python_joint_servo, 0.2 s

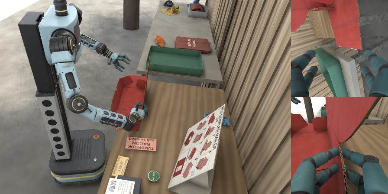R joints 6 33 -23 64 128 -54 -27, 484 -186 833, 46 85 -26, 88 -46 6, 0, tips 19 -7 128, 19 6 128, -19 5 128, -19 -8 128. L joints -41 44 -2 117 23 -11 -1, 405 276 871, 81 -28 -52, -41 36 -84, 92, tips 19 54 131, 19 -54 131, -19 -54 131, -19 54 131. Torso joints 793. Base. Camera 295 -1238 1770, 15 77 -62, 99 -14 6
right.servo_j([0.111, 0.572, -0.406, 1.123, 2.242, -0.951, -0.470])
right.gripper.move(0.000)
right.move_thumb(0.019, -0.007, 0.128)
right.move_index(0.019, 0.006, 0.128)
right.move_middle(-0.019, 0.005, 0.128)
right.move_ring(-0.019, -0.008, 0.128)
left.servo_j([-0.710, 0.763, -0.035, 2.050, 0.397, -0.198, -0.022])
left.gripper.move(0.092)
left.move_thumb(0.019, 0.054, 0.131)
left.move_index(0.019, -0.054, 0.131)
left.move_middle(-0.019, -0.054, 0.131)
left.move_ring(-0.019, 0.054, 0.131)
torso.move(0.793)
base.move(0.000, 0.000, 0.000)

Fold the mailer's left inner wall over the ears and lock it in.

right.servo_j([0.109, 0.580, -0.414, 1.138, 2.227, -0.929, -0.460])
right.move_thumb(0.019, 0.003, 0.124)
right.move_index(0.019, -0.021, 0.110)
right.move_middle(-0.019, -0.022, 0.107)
right.move_ring(-0.019, 0.026, 0.097)
left.servo_j([-0.725, 0.701, -0.147, 1.781, 0.393, 0.207, -0.012])
left.move_thumb(0.019, 0.055, 0.131)
